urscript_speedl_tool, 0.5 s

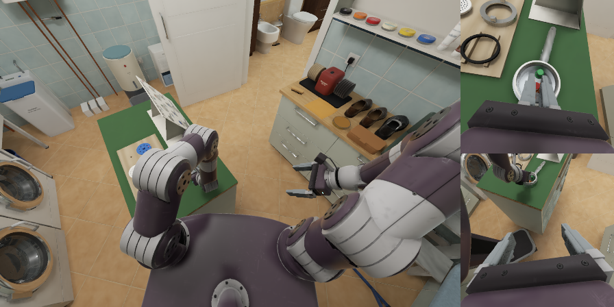R 234 577 265, -61 73 30, 40 -5 92, 94. L -184 817 427, -42 67 61, 82 1 57, 13. Base. Camera 868, 0 83 55, 100 0 0

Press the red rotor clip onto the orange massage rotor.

speedl(in_tool([0.000, 0.000, 0.000, 0.00, 0.00, 0.00]), a=5) # right
rq_move(0) # right
speedl(in_tool([-0.027, -0.001, 0.026, 0.01, 0.01, 0.00]), a=5) # left
rq_move(255) # left
set_base([0.000, 0.000, 0.000])
